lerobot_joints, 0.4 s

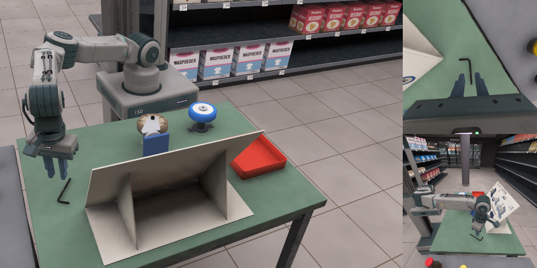R joints -105 -74 -96 60 -73 94 -157, 518 -467 84, -1 1 -100, -62 -79 0, 22. Torso joints 440. Base. Camera 1297 -613 773, -64 50 -58, 55 83 10
{"j1.pos": -105.5, "j2.pos": -73.5, "j3.pos": -95.6, "j4.pos": 59.7, "j5.pos": -72.8, "j6.pos": 94.2, "j7.pos": -157.0, "grip.pos": 20, "t1.pos": 440.0, "forward.pos": 0.0, "left.pos": 0.0, "turn_left.pos": 0.0}

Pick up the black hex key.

{"j1.pos": -104.9, "j2.pos": -74.2, "j3.pos": -96.1, "j4.pos": 61.1, "j5.pos": -73.4, "j6.pos": 93.0, "j7.pos": -156.2, "grip.pos": 20, "t1.pos": 439.9, "forward.pos": 0.0, "left.pos": 0.0, "turn_left.pos": 0.0}
